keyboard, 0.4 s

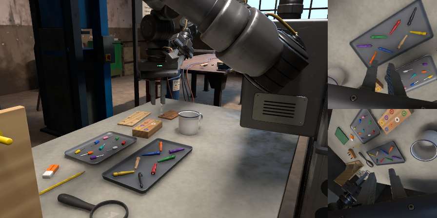R 45 129 1020, -30 71 -64, 65 64 41, 26. L -17 198 740, 1 100 0, -96 1 -27, 19. Base. Camera 397, 0 29 96, 100 0 0

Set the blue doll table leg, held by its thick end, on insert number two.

L> a8 f31 w8 q38
